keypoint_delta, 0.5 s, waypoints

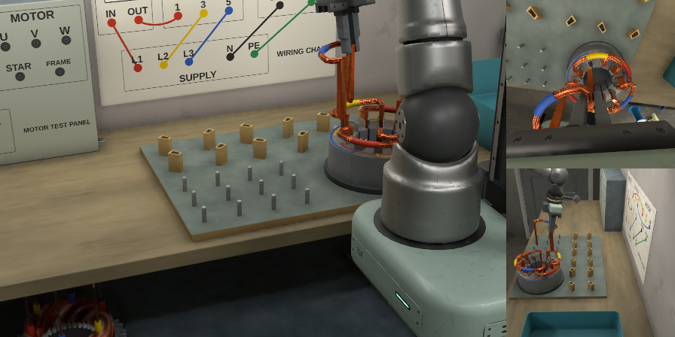R 180 473 1578, 12 98 -17, 82 0 57, 10. Base. Camera 1532, -1 42 91, 100 2 0

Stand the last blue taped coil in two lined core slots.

R506541496518499508492501507 B500500500
